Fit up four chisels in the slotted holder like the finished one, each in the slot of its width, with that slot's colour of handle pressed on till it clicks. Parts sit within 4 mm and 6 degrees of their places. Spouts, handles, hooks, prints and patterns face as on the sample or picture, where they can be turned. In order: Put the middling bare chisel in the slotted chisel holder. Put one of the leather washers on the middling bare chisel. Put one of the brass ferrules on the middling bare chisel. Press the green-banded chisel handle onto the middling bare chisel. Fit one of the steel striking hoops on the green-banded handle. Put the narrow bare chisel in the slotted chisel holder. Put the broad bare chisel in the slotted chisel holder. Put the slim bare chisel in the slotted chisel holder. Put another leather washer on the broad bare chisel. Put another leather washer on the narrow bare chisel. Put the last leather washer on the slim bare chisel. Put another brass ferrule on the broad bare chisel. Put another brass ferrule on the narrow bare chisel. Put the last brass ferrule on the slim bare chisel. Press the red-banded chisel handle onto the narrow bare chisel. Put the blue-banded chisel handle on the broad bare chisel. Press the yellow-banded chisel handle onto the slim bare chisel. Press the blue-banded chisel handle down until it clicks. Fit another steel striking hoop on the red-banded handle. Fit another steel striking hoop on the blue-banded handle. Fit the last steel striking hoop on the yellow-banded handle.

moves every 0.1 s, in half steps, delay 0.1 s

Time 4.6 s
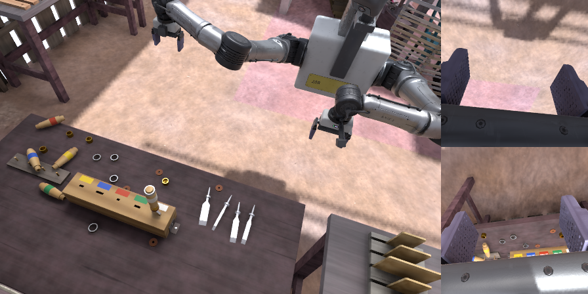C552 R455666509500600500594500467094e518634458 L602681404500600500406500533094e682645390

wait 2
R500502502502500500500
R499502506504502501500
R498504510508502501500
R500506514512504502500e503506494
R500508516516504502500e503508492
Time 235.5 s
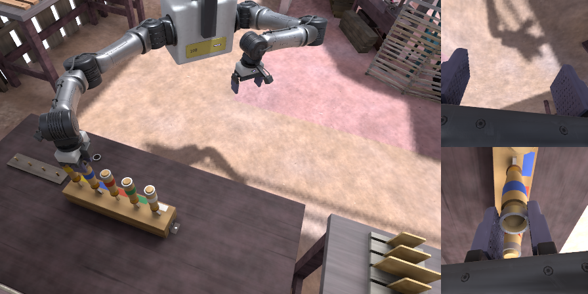C552 R404682369500600500508500600030e390655448 L535678465500600500411500455094e600642513

hold
hold
R500498500
R500496500
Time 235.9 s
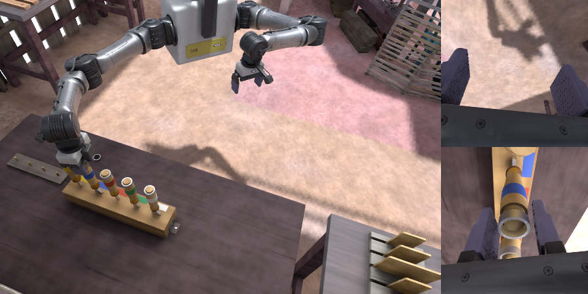C552 R405684369500600501508499600040e390656447 L535678465500600500411500455094e600642513

R500490500
R500480500e504484501
R500474500
R500474500498500500500
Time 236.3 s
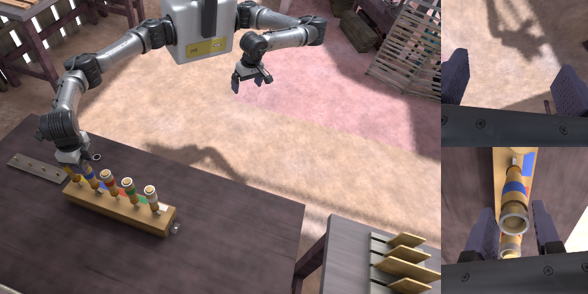C552 R405681369500600500508500600040e390653447 L535678465500600500411500455094e600642513

R500486500
hold
hold
R500500500500500500486
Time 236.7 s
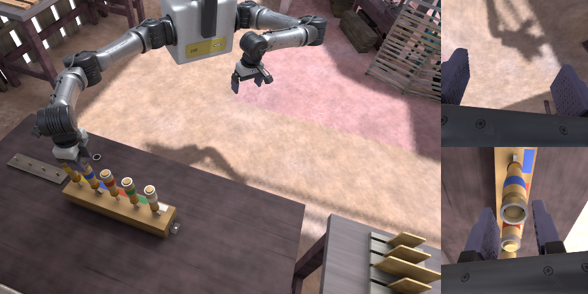C552 R405679369500600500508500600040e391653448 L535678465500600500411500455094e600642513

hold
hold
hold
hold
hold
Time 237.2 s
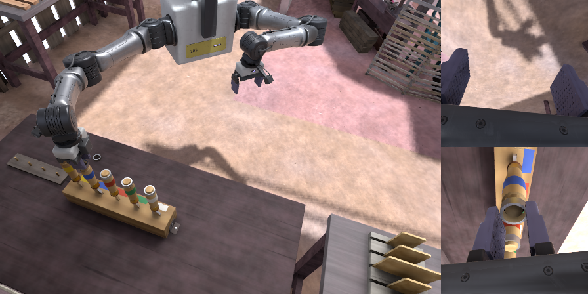C552 R405679369500600500508500600026e390653448 L535678465500600500411500455094e600642513

R500502500
R500508500
R500516500
R500520502
R499524504
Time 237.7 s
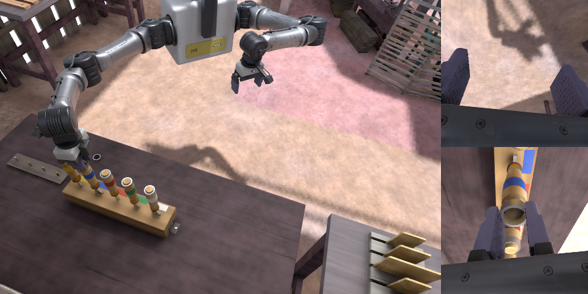C552 R405680369500600499508501600026e390653448 L535678465500600500411500455094e600642513

R499532506
R499540508
R500548510
R500556512
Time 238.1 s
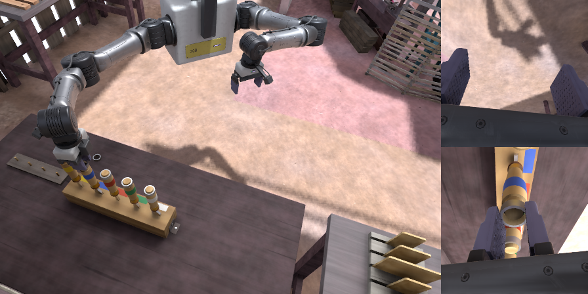C552 R405680369501600498508502600026e388654449 L534678464500600499411500455094e600642513

R500558514
R498556514
R500550512
R503506509500500500500 L503502509
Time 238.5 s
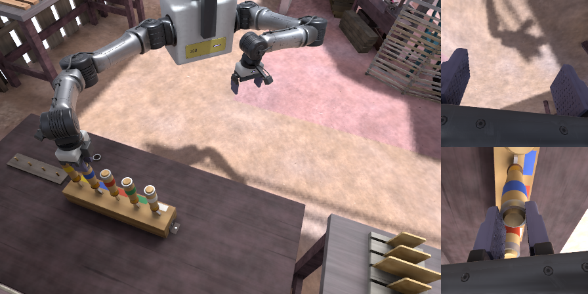C552 R405683370501600498508502600026e387656449 L534678464500600499411500455094e600642513

hold
hold
R500506500502500500500
hold
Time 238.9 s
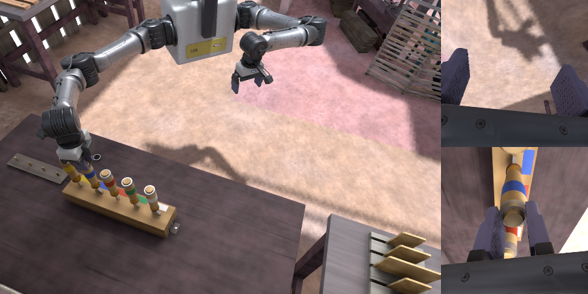C552 R405683371501600497508503600026e387656449 L535678465500600500411500455094e600642513

R501506504
hold
hold
R500506500504500501500
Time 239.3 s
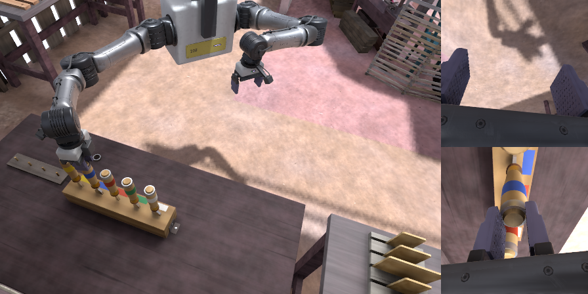C552 R405683371501600497508503600026e387656449 L535678465500600500411500455094e600642513

R499506496506500501500
R499506494506500501500
hold
hold
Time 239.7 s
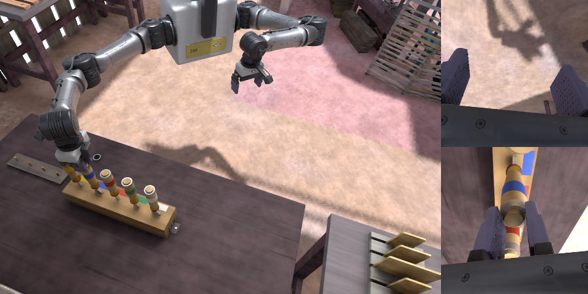C552 R405683369500600500508500600026e389655448 L535678465500600500411500455094e600642513

R501504504502500500522
R501492504
R501480508502500502500
R496478524501502504500
